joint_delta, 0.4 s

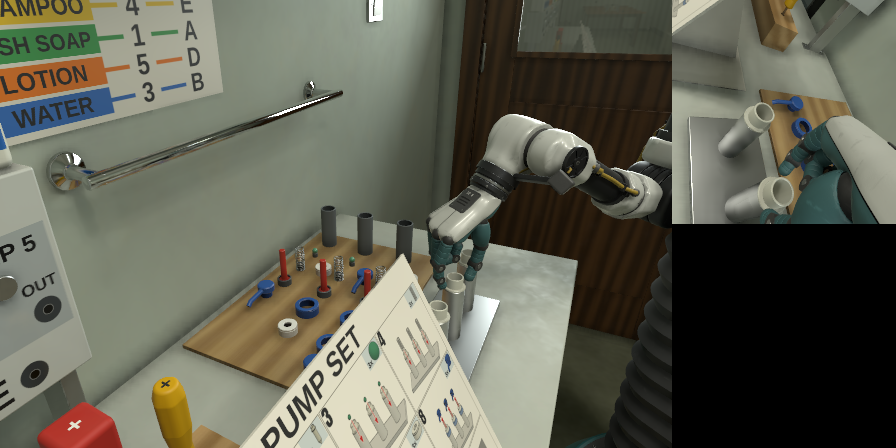R joints 8 2 111 0 -81 4, 473 -247 125, 0 0 -100, 100 -6 0, 20, tips 15 22 124, 15 72 125, 6 43 70, -10 41 61, -21 39 55. Torso joints 374. Base. Camera 913 222 515, -41 -81 -43, -89 46 -3

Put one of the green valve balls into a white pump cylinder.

R490577510567502530501t500500500i500500500m500500504r500500502l500501503 B500500500
